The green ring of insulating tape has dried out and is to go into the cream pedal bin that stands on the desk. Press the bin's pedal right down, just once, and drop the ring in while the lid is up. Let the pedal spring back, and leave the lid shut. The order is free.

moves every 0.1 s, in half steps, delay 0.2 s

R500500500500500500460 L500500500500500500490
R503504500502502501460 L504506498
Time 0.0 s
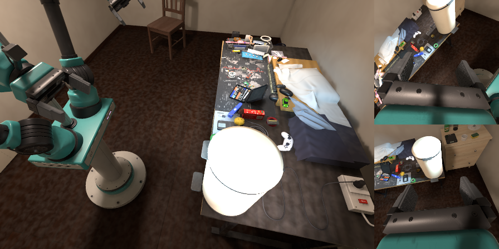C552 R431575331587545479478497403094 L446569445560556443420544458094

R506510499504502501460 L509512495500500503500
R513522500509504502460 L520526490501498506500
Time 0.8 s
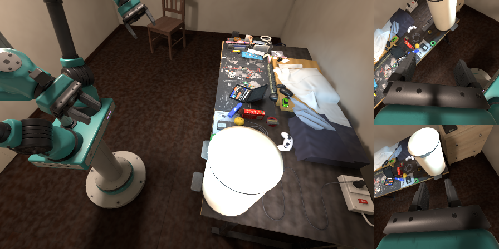C552 R440590332582554478465516408027 L459587439556562445418534455084

R540570501528520507500 L564586471502494514500
R539570503528522507500 L562586473500494513500
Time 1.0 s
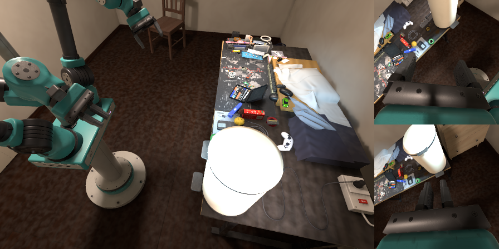C552 R444598331578558478458525413009 L465596436553566447417530453084

R540570501528522507500 L564586471500494513500
R537570501526522505500 L562584470502494514500
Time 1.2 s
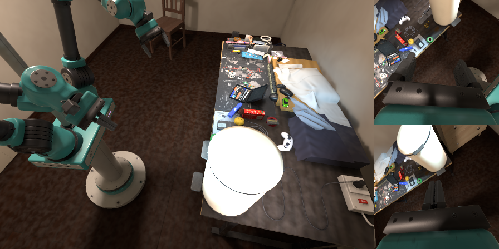C552 R450607332574563479448534422000 L474608432550569448416525451084

R538570500526524505500 L564586471503492512500
R537568501525524507500 L562584470503492512500
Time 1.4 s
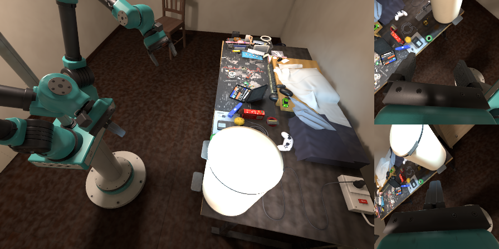C552 R453613332572566479443539428000 L479615429548572449416521450084

R537568501525524507500 L561584471503494512500
R540570501523526506500 L564586471503494512500
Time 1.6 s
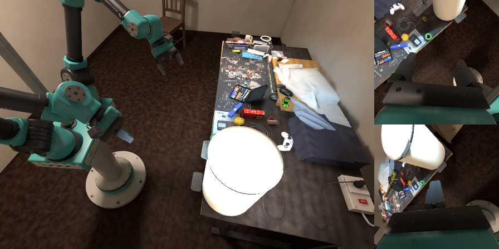C552 R457621332569570479436545438000 L486624426546574452417518448084

R537570501523526506500 L564584471503492510500
R537568501522526505500 L564584471503492510500
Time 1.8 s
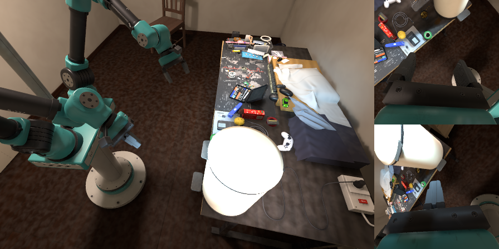C552 R461628332565573479429548449000 L493633423543577453417514446084

R537564501520526503500 L561584471503494510500
R538566500520526500500 L562584470501494508500
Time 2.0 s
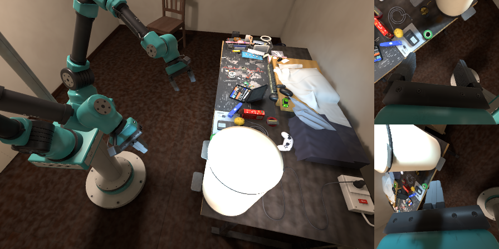C552 R465636332561576480424551460000 L500643419542579456418512444084

R537566501520528500500 L564584471499492507500
R538564500520528498500 L564584471499492504500
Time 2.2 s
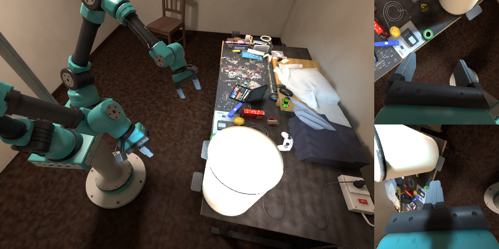C552 R470643332559578480420553472000 L506652416540581457419509442084

R537562501517526495500 L562582473499492504500
R536562500517526495500 L563582468498492503500
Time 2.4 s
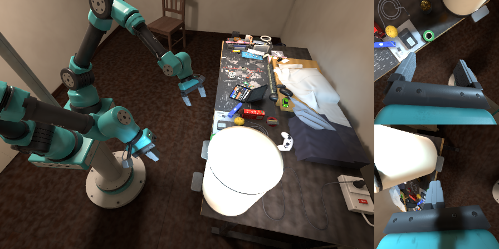C552 R474650332557579479418555485000 L513661413539582458420507440084

R537562501518528494500 L565584470496492505500
R536560500518528494500 L561582471496492505500
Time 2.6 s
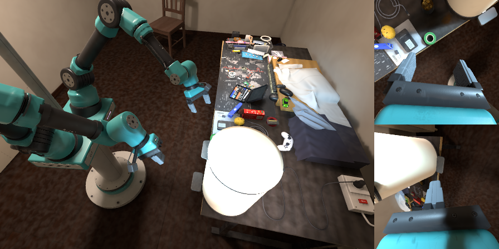C552 R478657332557580478418557497000 L520671409539582458422505437084

R537560501518526494500 L562582473496492502500
R533554500515524494500 L555570475497494500500
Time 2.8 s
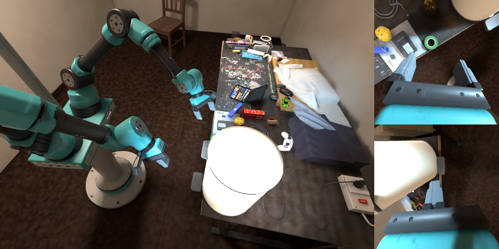C552 R482664332556580478420559509000 L527680406538583459424502435084

R528548499512520494500 L547560479497494500500
R520536500509516495500 L534542483497494500500
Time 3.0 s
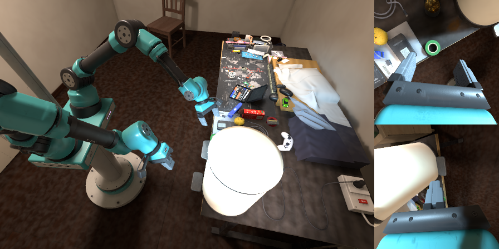C552 R486670332556580477423560520000 L533688403539582459425501433084

R513522500508510496500 L521528489
R507510501504504498500 L512514494
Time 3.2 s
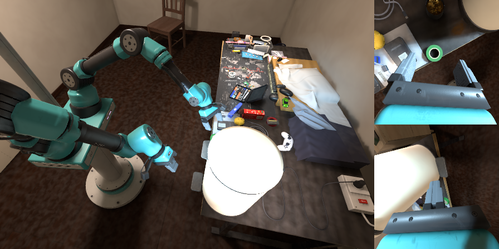C552 R488674332556580477425561527000 L537693401539582459427500432084

hold
hold
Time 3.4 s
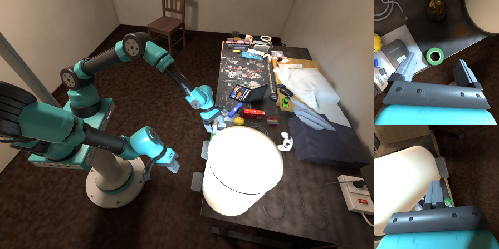C552 R489676332556579477426561530000 L538695400539582459427500431084

hold
hold
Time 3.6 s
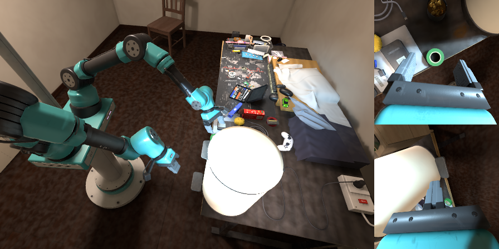C552 R489676332556579477426561530000 L539695400539582459427500431084

L501512498
L504528495
L506550492
